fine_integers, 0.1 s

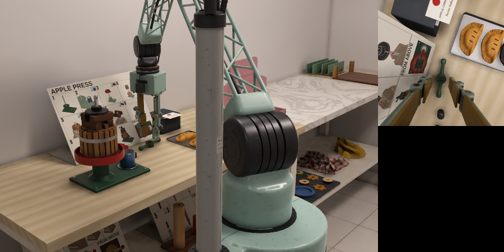R 812 -288 65, 0 0 -100, -96 -27 0, 48. Base. Camera -640 832 683, 70 -64 -31, -68 -73 -1
81220,-28762,6456,-24989,18981,-48,4836,0,0,0

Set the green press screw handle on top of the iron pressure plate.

81220,-28761,5956,-24992,18980,-46,4836,6,1,0
